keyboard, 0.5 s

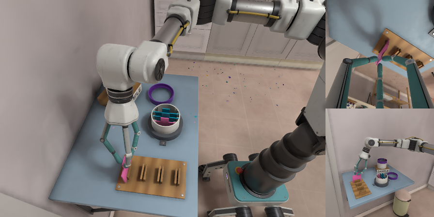R -110 528 219, -5 91 -40, 99 0 -12, 14, tips 0 -13 200, 12 7 200, -12 7 200. Base. Camera 623, 0 79 62, 100 -1 0

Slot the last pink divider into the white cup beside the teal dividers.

> x14 thumb 0 4 0 index -4 -2 0 middle 3 -2 0
